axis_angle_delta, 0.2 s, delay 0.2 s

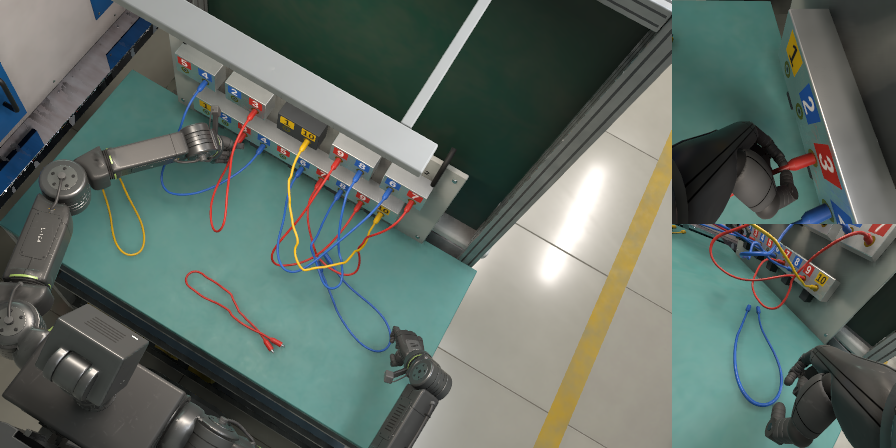R 486 -440 67, -10 19 -98, 88 47 0, 13, tips 14 21 90, 14 58 91, 6 37 62, -9 34 55, -18 33 50. L 719 127 125, 58 -62 -52, 0 -65 76, 0, tips 15 -31 90, 16 -44 91, 6 -37 53, -9 -36 46, -19 -35 43. Base. Camera 16 -312 1710, 38 8 -92, 49 -86 13

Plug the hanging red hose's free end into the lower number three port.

right position: 0.0 -0.1 -0.1; rotation: -0.64 0.13 -0.76 0.1; gripper: 1.4; thumb: 0.1 -0.1 0.0; index: 0.0 0.0 0.0; middle: 0.0 -0.1 0.0; ring: 0.0 0.0 0.0; little: 0.0 0.0 0.0
left position: 0.0 0.0 0.0; thumb: 0.1 -1.0 -0.5; index: 0.2 0.8 -0.6; middle: -0.1 0.0 0.3; ring: 0.0 0.1 0.3; little: 0.1 0.1 0.2
base: 0.0 0.0 0.0
